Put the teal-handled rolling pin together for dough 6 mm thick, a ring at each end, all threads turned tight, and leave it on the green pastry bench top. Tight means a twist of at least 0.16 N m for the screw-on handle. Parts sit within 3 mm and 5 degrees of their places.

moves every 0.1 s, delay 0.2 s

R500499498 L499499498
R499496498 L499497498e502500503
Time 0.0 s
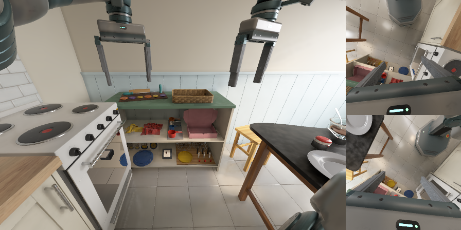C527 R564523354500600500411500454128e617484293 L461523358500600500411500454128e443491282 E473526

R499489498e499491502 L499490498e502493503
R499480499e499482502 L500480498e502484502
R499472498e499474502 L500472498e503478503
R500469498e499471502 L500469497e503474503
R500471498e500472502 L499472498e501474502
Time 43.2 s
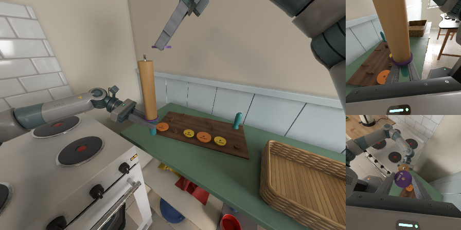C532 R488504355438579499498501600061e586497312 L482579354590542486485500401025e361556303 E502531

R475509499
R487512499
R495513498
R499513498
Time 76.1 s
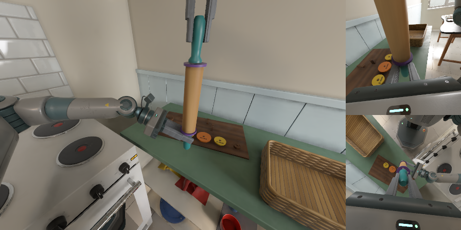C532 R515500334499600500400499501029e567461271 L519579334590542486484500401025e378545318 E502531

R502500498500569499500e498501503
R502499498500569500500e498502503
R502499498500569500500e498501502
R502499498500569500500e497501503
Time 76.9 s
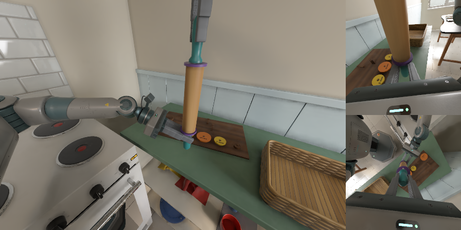C532 R515500334499600500491499600029e567461270 L519579334590542486484500401025e378544318 E502531

R501499498500522499500
hold
hold
hold
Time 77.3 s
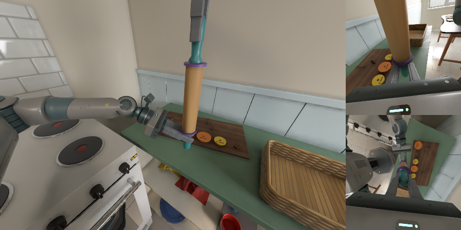C532 R515500334500600501541500591029e564460268 L519579334590542486484500401025e378545318 E502531

hold
R502499498500500500513
hold
hold
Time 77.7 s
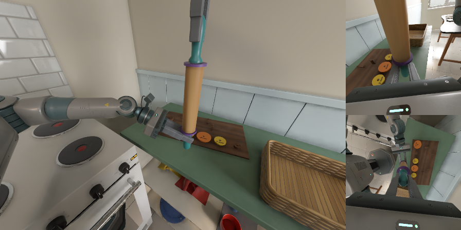C532 R515500334500600501544500590029e564460268 L519579334590542486484500401025e378545318 E502531

R501500499
R501500499500491499500e506504511
R502500498500471499500
R503499498501450500500
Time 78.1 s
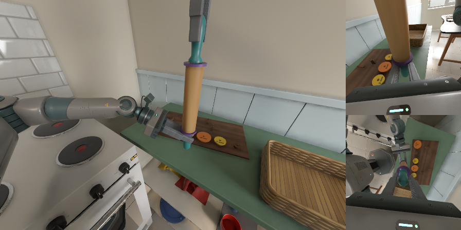C532 R515500334499600500544500590042e564460268 L519579334590542486484500401025e378545318 E502531

R503499498500435500500
R502499499500428500500
R501499499500424500500e516517529
R501499499500423500500
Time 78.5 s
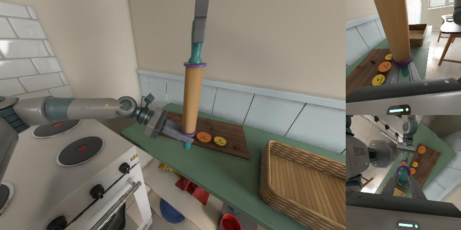C532 R516501334500600501505499600042e570463274 L519579334590542486485500401025e378545318 E502531

R501499498500422500500
R501499498500423500500e509516525
R501499498500425499500
R501499498501426499500e504514520
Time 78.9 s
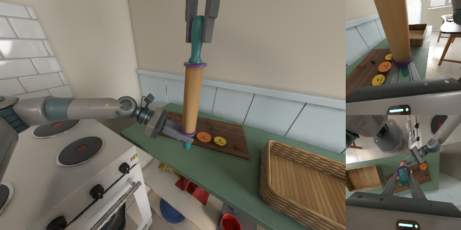C532 R516500334500600501431499572042e575468282 L519579334590542486485500401025e378545318 E502531

R501499498501426499500
R501499498500425500500e503514519
R501499499500423499500e501509513
R501499499500423499500e499505507
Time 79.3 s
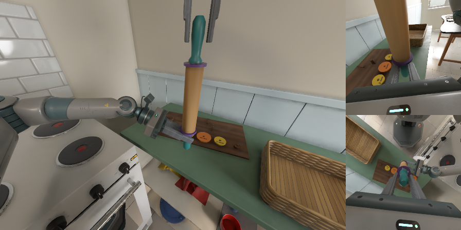C532 R516500333500600501400500500042e577472288 L519579334590542486485500401025e378545318 E502531

R501499498500422499500e498502504
R500500498500422499500e498502503
R500500498500422499500e498501501
R501500499501422500500e499501502
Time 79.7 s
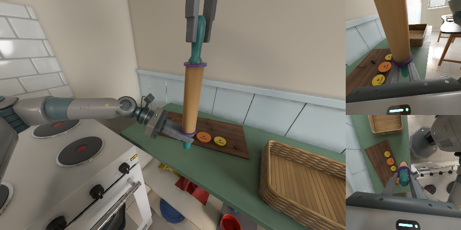C532 R516500333500600501431500427042e578474291 L519579334590542486484500401025e378545318 E502531

R501499499501422500500e499501502
R501499498501422500500e500501502
R501499498501422499500e499501502
R501499498501421499500e498501502
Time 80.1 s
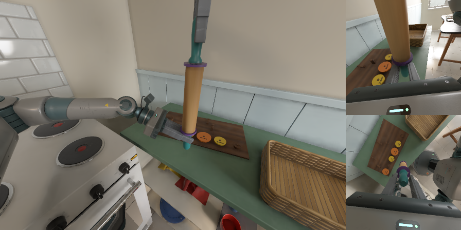C532 R516500334500600501507501400042e578474291 L519579334590542486484500401025e378545318 E502531

R501499498500421499500e498501502
R501499499500421499500e498501502
R501499499500422499500e499502502
R501499499501426500474e499501503
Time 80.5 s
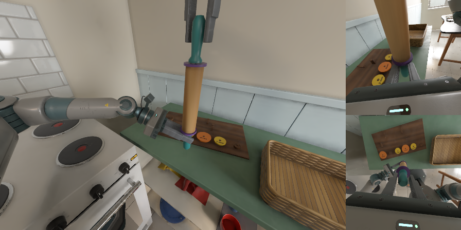C532 R516500333500600501579501438042e578474291 L519579334590542486484500401025e378545318 E502531

R501499498500445500500
hold
R501499498500486500500
R501499498500499500500
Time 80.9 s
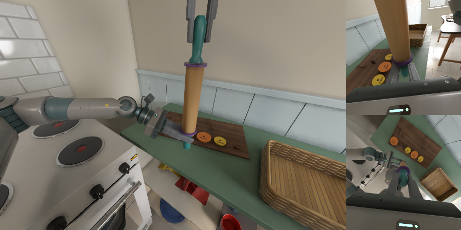C532 R516500334500600501599500511029e578474291 L519579334590542486485500401025e378545318 E502531

R500499498500521500500e497495493
R500500498500545500500
R500499498500564500500e493485480
R501499498500574501500e492484477
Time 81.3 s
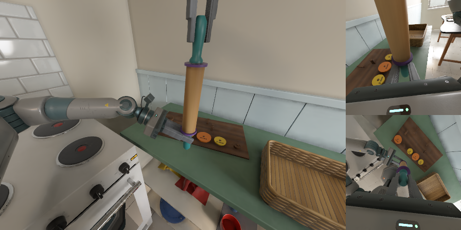C532 R516500333500600501598500518029e578474291 L519579334590542486484500401025e378545318 E502531

R501499499500577501500
R502499499500579501500e488484476
R501499499500579500500
R501499499500579500500e483484475
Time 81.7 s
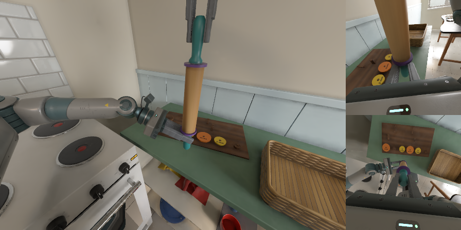C532 R516500333499600500586501450029e576469284 L519579334590542486484500401025e378545318 E502531

R501499498500577500500
R502499498500575500500
R502499498500573500500
R502500499500572500500e490495492
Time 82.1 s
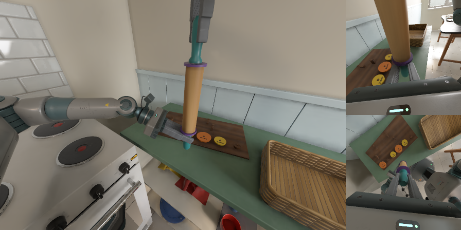C532 R516500333499600500521500402029e572464277 L519579334590542486484500401025e378545318 E502531

R501500499500572500500e495499499
R501500499500572499500e496500501
R501500499500571500500e497501503
R501499499500571500500e497501502
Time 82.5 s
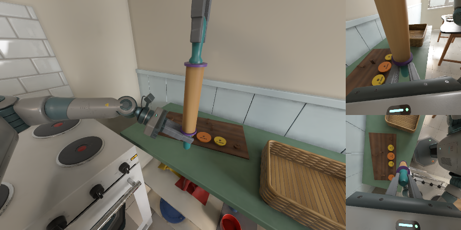C532 R516500333499600500446500416029e569462272 L519579334590542486484500401025e378545318 E502531

R501499498500571500500e498501502
R502499498500572500500e499501504
R502500499500572500500e497500502
R502500499500572500500e498501503
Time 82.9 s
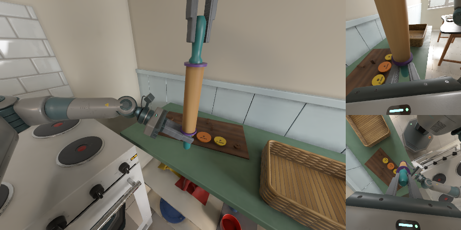C532 R516500333499600500403499475029e569462272 L519579334590542486484500401025e378545318 E502531

R502500499500572500500e498501504
R501499498500567500500e500503507
R501499498500562500500e503504510
R501499498499557500500e505506513
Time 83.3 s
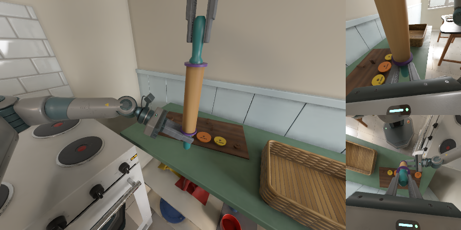C532 R516500334499600501413499549029e569462272 L519579334590542486484500401025e378545318 E502531

R501500499499554500500e507507515
R502500499500554500500e507508516
R502500499500554500500e508509516
R502499498500554500500 L501498499500499500500
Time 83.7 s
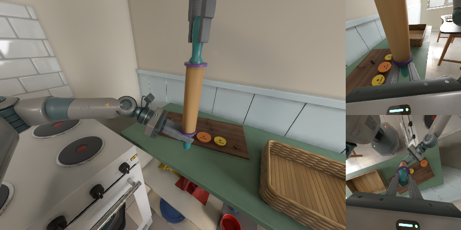C532 R516500333499600501459499591029e571463275 L519579334590542485484500401025e378545318 E502531

R501499498500553500500
R501499498500541500500 L500498499
hold
hold
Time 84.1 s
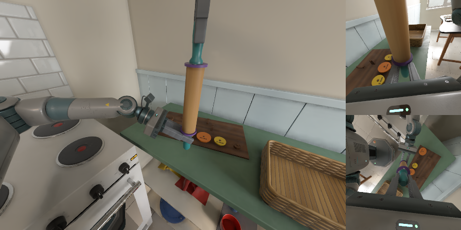C532 R516501333499600500513500599029e573465277 L519579334590542484483500401026e379545318 E502531

R501499499501505500500
R501499499
hold
L501499499500499500540
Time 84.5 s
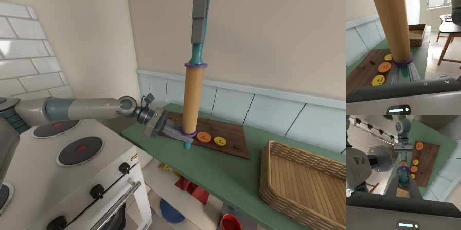C532 R516501333500600500533500594029e572464276 L519579334590541485483500401025e379546318 E502531

L500499499500499500540
L500499499500499500540
L500500499500499501522
hold
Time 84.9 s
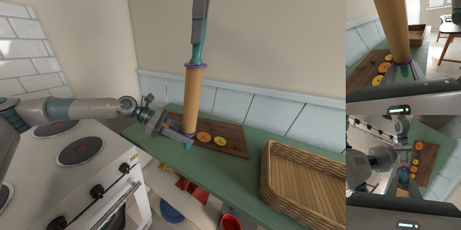C532 R516501334500600501535499594029e572464276 L519579334590541485483500401058e379546318 E502531

R501497498
L501499498
L501490498
L501477498
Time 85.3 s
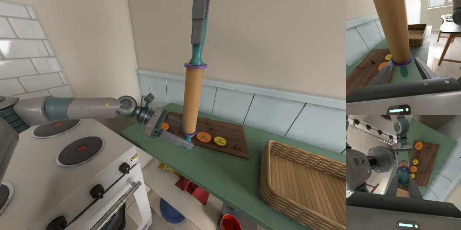C532 R516501334500600501535499594029e572464275 L519579334590542486484500401080e378545318 E502531

L500463499
L500454499
L500448499
L500446498
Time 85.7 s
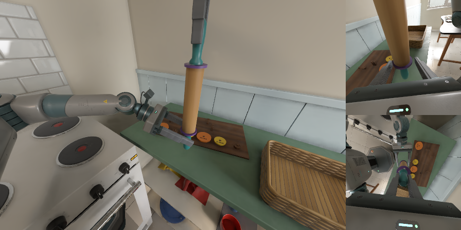C532 R516501334500600501535499594029e572464275 L519574334590542486484500401080e378542317 E502531

L500445499
L500444499500500501500e505471494
L500449498
L500456498
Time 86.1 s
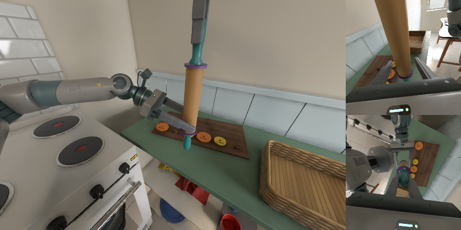C532 R516501334500600501535499594029e572464275 L519558334590542486484500401080e379534316 E502531

L501470498
hold
L501492499
L500497499501500500460
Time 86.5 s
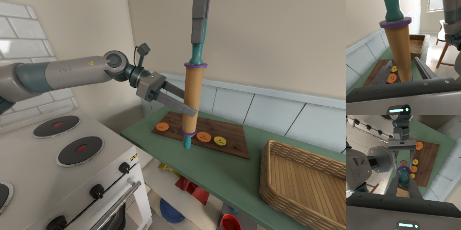C532 R516501334500600501535499594029e572464276 L519544334589543486484500401080e380526314 E502531

L500498499501500500460
L500499498500500500473
hold
hold
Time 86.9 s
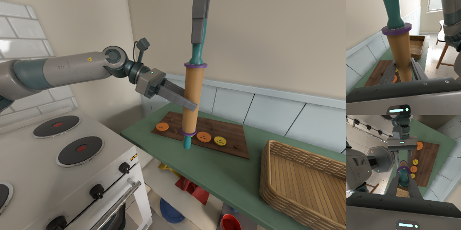C532 R516501334500600501535499594029e572464275 L519542334589543486484500401049e380525313 E502531

L501499499
hold
L501499499
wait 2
R501498498500500500521
hold
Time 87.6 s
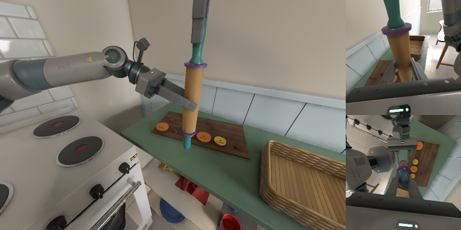C532 R516501334500600501535499594029e572464276 L519542334589543486484500401049e380526314 E502531

hold
hold
R504496498501500502500
R511488495502500506500
R522477490504500510500e538503495
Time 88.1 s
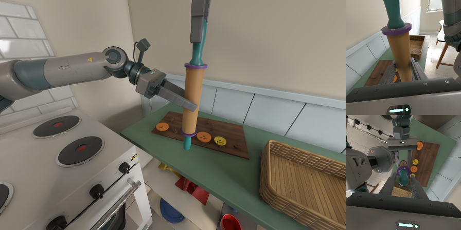C532 R516500333500600501535499594050e572464276 L519543334589543485484500401049e381526314 E502531

R533468485506500515500e555505489
R542462482507501517500
R548460481507500519500
R547462481506500517500 L501498499501500503500
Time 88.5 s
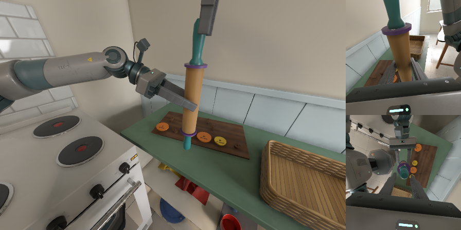C532 R521495332492600504535499594050e581464273 L519542334589543486484500401049e381526314 E502531

R541467482505500515500 L501498499502501510500
R531475486504500511500 L501498499504502518500
R519484491 L502499499505503524500
L502501499506503528500e544444497
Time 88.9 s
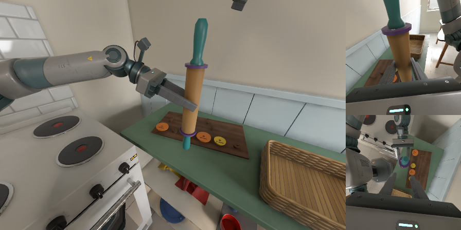C532 R534484327473596511535499594050e599467266 L519543334588546486484500401049e381524314 E502531

R503497497 L501504499506503530500
L499506500507503530500
L499511500507503530500
L499516500508504530500
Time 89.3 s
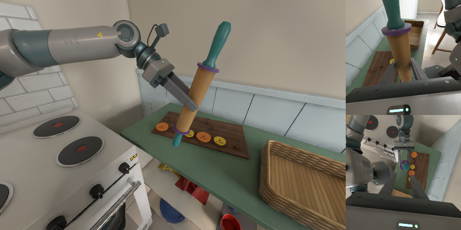C532 R539480325467594513535499594050e605468264 L519544334571569485480500402049e393508313 E502531

L500522500508504530500
L500527500508504530500e562469496
L500532500509504530500e564473496
L499536500509504530500e566478495
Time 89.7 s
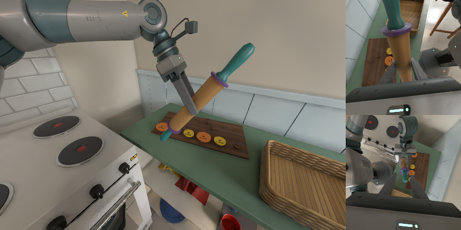C532 R539480325468594513535499594050e605468264 L519549334545589489476500403049e410495312 E502531

L499540501510504530500e568483496
L498543501510503530500e571489496
L498547501510504530500e574494497
L498551500510504530500e577500497
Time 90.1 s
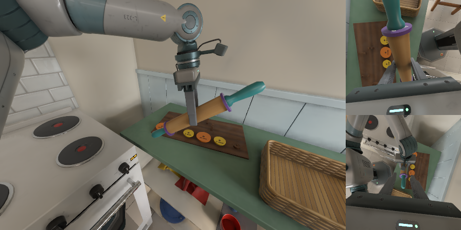C532 R539480325468594513535499594050e604468264 L520560335514599496472500404049e429488311 E502531

L499554501511504530500e580507496
L499556500510504527500e578514497
L499554500509503522500e568519499
L499549500506502516500e552521503
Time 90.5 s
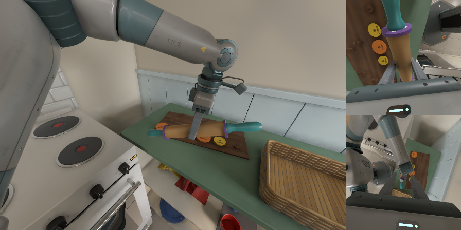C532 R539480325468594513535499594050e604468264 L519576335482598506468500405049e452487310 E502531

L498541500504501509500e535519505
L498533499
L498525499
L499517498
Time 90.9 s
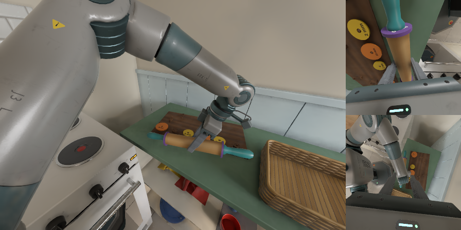C532 R539480325468594513535499594050e604468264 L519593336463592514466500406049e470492310 E502531

hold
L500504498
hold
hold
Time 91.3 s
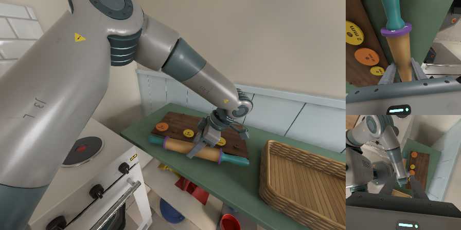C532 R539480325468594513535499594050e604468264 L519599336461591515465501406049e474495312 E502531

hold
hold
hold
hold
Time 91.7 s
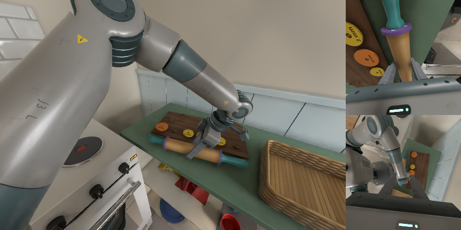C532 R539480325468594513535499594050e604468264 L519600336461591515465500406049e474495312 E502531

R497499499
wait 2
R497499498
R498499498
hold
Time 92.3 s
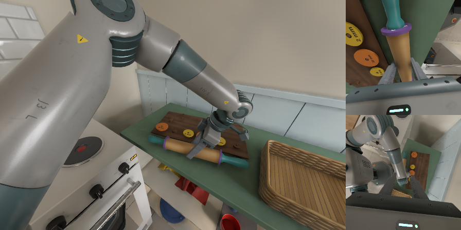C532 R538480325468594513535499594050e604468264 L519600336461591515465500406049e474495312 E502531

hold
L499501499500500499527
hold
hold
hold
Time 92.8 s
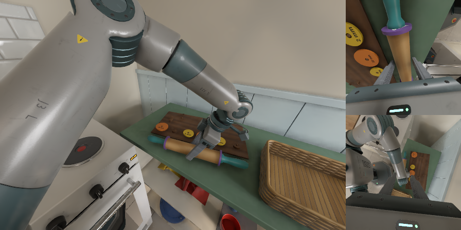C532 R538480325468594513535499594050e604468264 L519600336461591515465501406075e474495312 E502531

L500499499
L502492498
L506482496
L510472495
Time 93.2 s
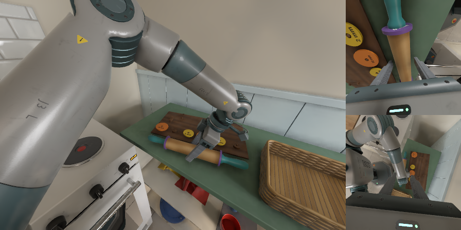C532 R538480325468594513535499594050e604468264 L519600336461591515465501406076e473495312 E502531

L513466494
L512461494
L511455495e502485486
L508449495e499483484
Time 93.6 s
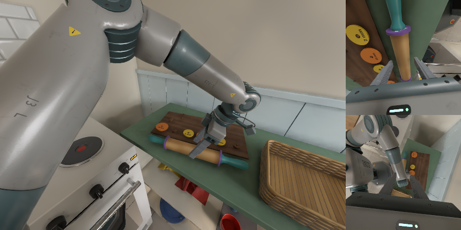C532 R538480325468594513535499594050e604468264 L522593334462591515465501406076e474493310 E502531

L505443496e497481483
L503446496e497484485
L502453497e498487487
L501467498
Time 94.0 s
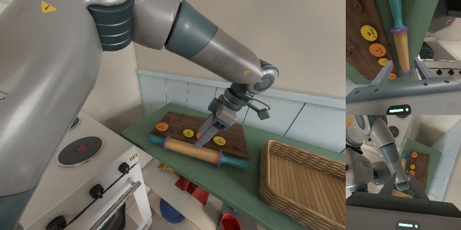C532 R538480325468594513535499594050e604468264 L525577333462591515465501406076e473488305 E502531

hold
hold
hold
hold
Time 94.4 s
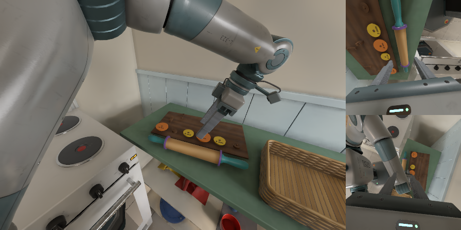C532 R539480325468594513535499594050e604468265 L526567333462591515465501406076e472484302 E502531

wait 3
L497499499
hold
L496499499
hold
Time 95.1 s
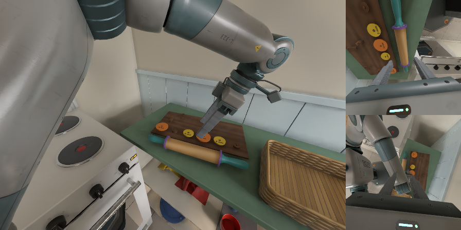C532 R538480325468594513535499594050e604468264 L526567333461591515465501406076e472484301 E502531

L498499499
hold
hold
hold
